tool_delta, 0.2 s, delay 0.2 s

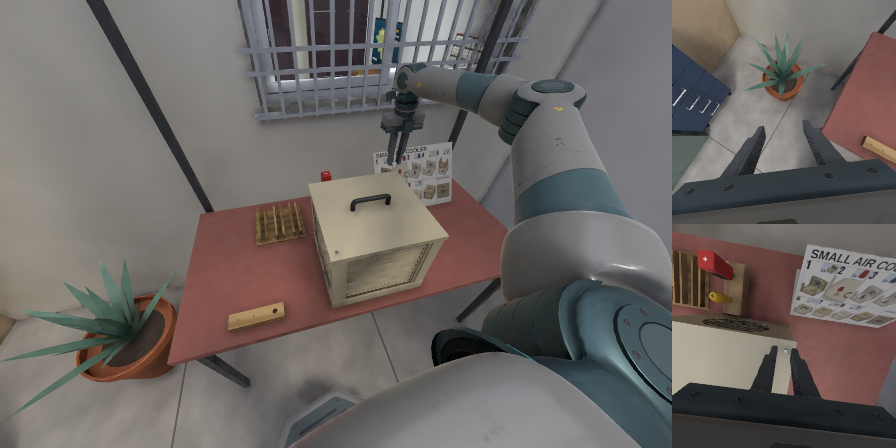R 214 428 736, -1 100 1, 96 0 28, 24. L -618 404 52, -33 91 26, 61 0 80, 69. Base. Camera 776, 0 72 69, 100 0 0

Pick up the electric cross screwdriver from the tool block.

R500502501500500500500 L499501498500500500500 B492423566
